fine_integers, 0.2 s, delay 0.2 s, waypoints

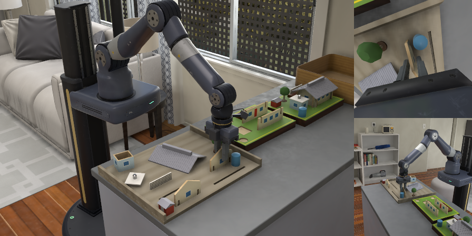R 622 -40 54, 0 0 -100, 99 -16 0, 22. Base. Camera 1328 -1075 822, -59 68 -44, 76 64 -3
62168,-3988,5386,23881,20399,-81,2158,0,0,0

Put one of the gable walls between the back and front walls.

62216,-3993,5356,23879,20397,-72,5,-1,-79,-2
